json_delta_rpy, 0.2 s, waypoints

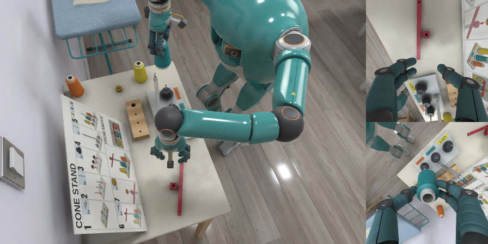R 434 -26 317, 0 -1 -100, 84 54 0, 37, tips 0 -27 145, 12 26 146, -12 27 146. L 594 238 132, -1 1 -100, 78 -62 -1, 42, tips 0 30 145, 12 -29 147, -12 -29 147. Base. Camera 784 523 964, -31 -38 -87, -79 61 2

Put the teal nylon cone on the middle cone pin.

{"right": {"position": {"x": -15.3, "y": 40.0, "z": -16.6}, "rotation": {"roll": 0.5, "pitch": 0.1, "yaw": 1.5}, "grip": 0.18, "thumb": {"thumb_x": 0.0, "thumb_y": 15.1, "thumb_z": -4.5}, "index": {"index_x": 0.0, "index_y": -11.9, "index_z": -3.0}, "middle": {"middle_x": 0.0, "middle_y": -12.0, "middle_z": -3.0}}, "left": {"position": {"x": 0.0, "y": 0.0, "z": -0.2}, "thumb": {"thumb_x": 0.0, "thumb_y": 0.2, "thumb_z": 0.0}, "index": {"index_x": 0.0, "index_y": -0.1, "index_z": -0.1}, "middle": {"middle_x": 0.0, "middle_y": 0.3, "middle_z": 0.0}}, "base": {"forward": 0.1, "left": 0.0, "turn_left": 0.0}}
